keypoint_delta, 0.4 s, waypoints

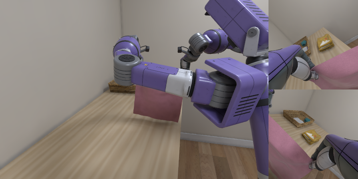R 260 234 961, -9 99 10, 1 -10 99, 0, tips 13 40 125, 18 53 126, 3 49 126, -13 47 121. L 28 229 1026, 5 99 9, -20 10 -97, 0, tips 15 -39 126, 19 -53 126, 4 -50 127, -13 -48 122. Base. Camera 1333, -1 30 95, 100 3 0

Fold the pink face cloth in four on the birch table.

R500500500t504526489i502483493m501492496r500500500 L500500500t503472489i501514494m501510495r500499500
